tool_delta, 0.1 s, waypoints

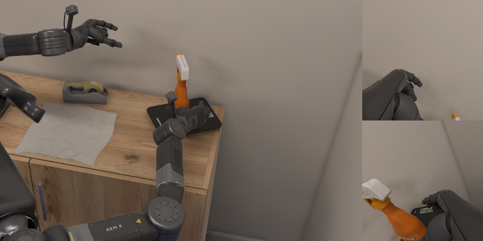R 82 1077 1344, -24 40 89, 97 -1 26, 90, tips 15 -5 125, 21 100 126, 4 100 126, -13 99 122, -27 95 107. L -144 874 1417, 91 36 21, 23 -1 -97, 55, tips 15 1 124, 15 -94 125, 6 -43 74, -9 -40 66, -22 -39 60. Camera 1990, 4 64 76, 100 -6 0

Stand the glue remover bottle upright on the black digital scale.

R500503449501500500499t500499500i500499500m500499500r500501500l498505498 L499500499501499500501t501501500i499500500m500500500l501500500
